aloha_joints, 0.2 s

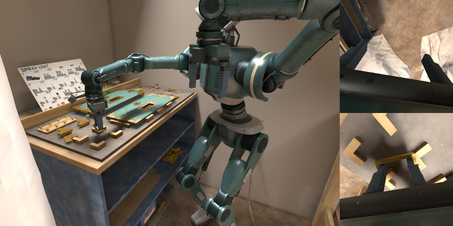R joints 92 22 -95 56 -86 87 33, 605 -178 72, 0 0 -100, 1 -100 0, 41. L joints -21 138 43 105 -45 88 -138, 385 238 301, 0 0 -100, 0 100 0, 110. Torso joints 372. Base. Camera 779 650 461, -51 -77 -39, -84 55 -1
[-0.375, 2.405, 0.751, 1.837, -0.785, 1.542, -2.415, 1.00, 1.603, 0.384, -1.664, 0.976, -1.505, 1.522, 0.580, 0.37, 0.372, 0.000, 0.000, 0.000]

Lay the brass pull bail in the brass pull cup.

[-0.374, 2.405, 0.751, 1.837, -0.785, 1.542, -2.414, 1.00, 1.635, 0.585, -1.656, 1.307, -1.510, 1.538, 0.413, 0.41, 0.371, 0.000, 0.000, 0.000]
